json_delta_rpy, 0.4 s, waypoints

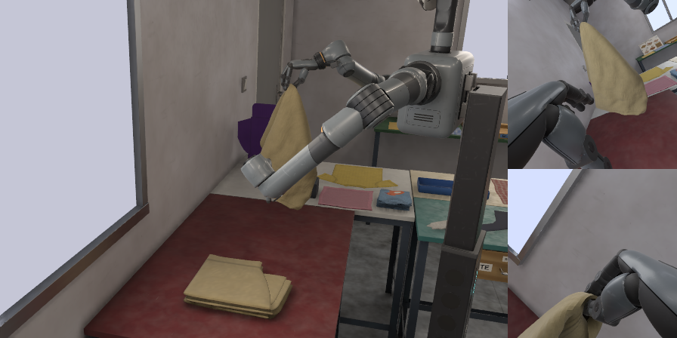R 565 25 603, 37 21 -90, 79 44 43, 1, tips 16 35 124, 24 51 125, 6 54 126, -13 47 121. L 444 387 357, 14 -51 -85, -49 71 -50, 96, tips 17 13 122, 29 -106 123, 6 -107 125, -18 -107 121. Base. Camera -267 1720 911, 47 -82 -32, -86 -50 3

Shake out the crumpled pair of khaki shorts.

{"right": {"position": {"x": 1.6, "y": -1.0, "z": -78.1}, "rotation": {"roll": 0.1, "pitch": -0.1, "yaw": 0.0}, "grip": 0.00, "thumb": {"thumb_x": 4.7, "thumb_y": 33.8, "thumb_z": -15.5}, "index": {"index_x": -2.1, "index_y": -21.1, "index_z": -10.4}, "middle": {"middle_x": 0.0, "middle_y": -13.2, "middle_z": -7.0}, "ring": {"ring_x": -0.5, "ring_y": -0.1, "ring_z": 0.0}}, "left": {"position": {"x": 0.1, "y": -0.6, "z": 0.4}}}
